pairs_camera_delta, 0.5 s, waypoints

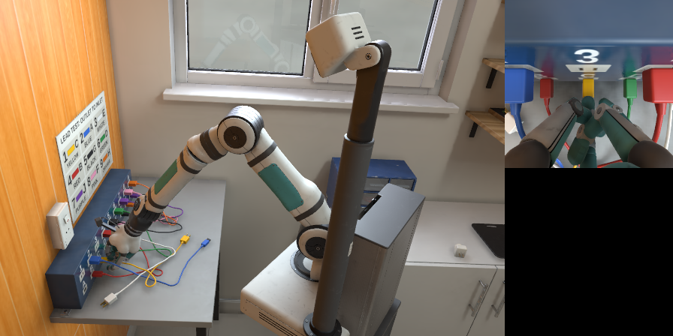R -457 298 1300, -59 71 39, 65 13 75, 22, tips 0 24 108, -23 9 81, 14 20 146, 4 -8 129, -23 -8 147. Base. Camera 944, 5 -88 -48

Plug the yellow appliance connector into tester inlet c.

position x=+34 y=-39 z=-22 rotation rx=-0.3 ry=+0.4 rz=+0.3 grip=+7 thumb thumb_x=+0 thumb_y=+5 thumb_z=-8 index index_x=+3 index_y=-2 index_z=+12 middle middle_x=+0 middle_y=+0 middle_z=+0 ring ring_x=+4 ring_y=-4 ring_z=-6 little little_x=+0 little_y=+0 little_z=+1 | base forward=+0 left=+0 turn_left=+0.0
